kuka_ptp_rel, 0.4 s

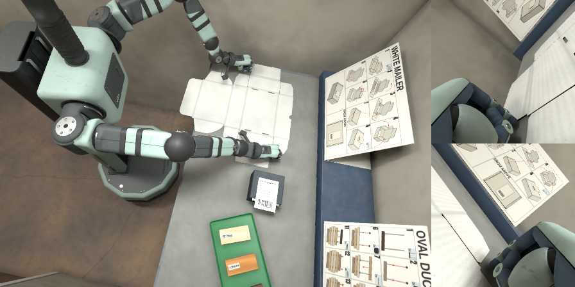R joints 99 9 27 65 6 31 -25, 741 -146 825, 50 1 -87, 87 3 50, 0, tips 18 37 67, 14 40 104, 5 36 62, -8 34 55. L joints 111 28 18 95 5 50 -23, 646 290 825, 49 9 -87, -85 -18 -50, 0, tips 18 -37 67, 14 -40 105, 5 -36 63, -9 -34 56. Torso joints 677. Base. Camera 448 -486 1744, 4 38 -92, 100 2 5

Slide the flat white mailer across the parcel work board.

R: PTP_REL {A1 -1.86, A2 -0.59, A3 -0.30, A4 -2.25, A5 -0.61, A6 -0.48, A7 -0.02}
R: SET_index({index_x 0.0, index_y 2.3, index_z 0.8})
L: PTP_REL {A1 -1.96, A2 -0.65, A3 -0.22, A4 -1.96, A5 -1.01, A6 -0.23, A7 0.07}
L: SET_index({index_x 0.3, index_y 1.2, index_z 0.1})
